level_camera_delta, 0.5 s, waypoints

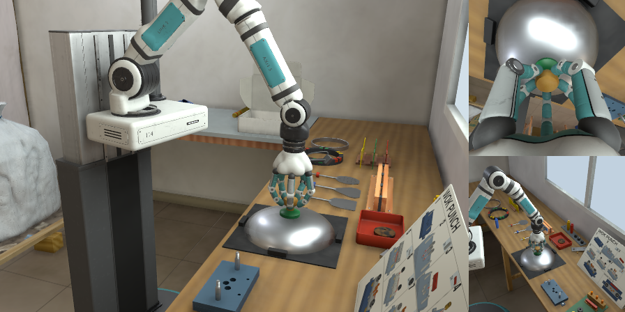R 161 485 1106, 0 100 0, -72 0 -70, 35, tips 0 -25 145, 24 -8 145, 15 21 146, -15 20 145, -24 -8 145. Base. Camera 578, 0 31 95, 100 -1 0

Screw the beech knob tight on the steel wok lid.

R500499500500604500486t500520489i474510484m481477482r516478484l526509484
